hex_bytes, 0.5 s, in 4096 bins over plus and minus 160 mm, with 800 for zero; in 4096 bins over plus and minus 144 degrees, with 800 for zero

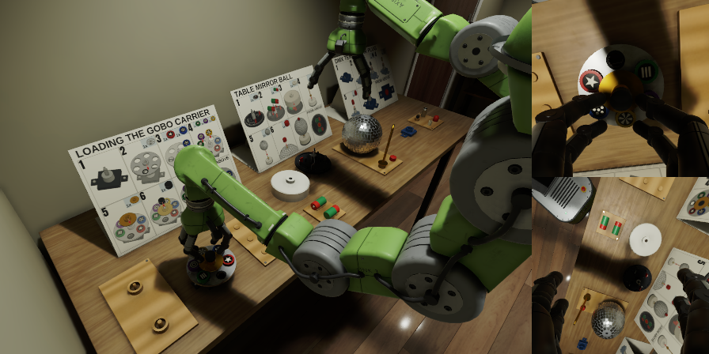R 202 330 832, -2 100 -1, -91 -1 41, 126, tips 18 -74 147, 18 74 147, -18 74 147, -18 -74 147. L -134 622 521, 0 100 0, -87 0 -50, 32, tips 18 24 147, 18 -24 147, -18 -23 146, -18 24 147. Base. Camera 699, 1 61 79, 100 -2 0

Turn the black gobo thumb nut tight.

8008008008008008000008008008008008008008008008008008008008888D97FF7FD801476BEF800800800800800800800800800800800800800800800
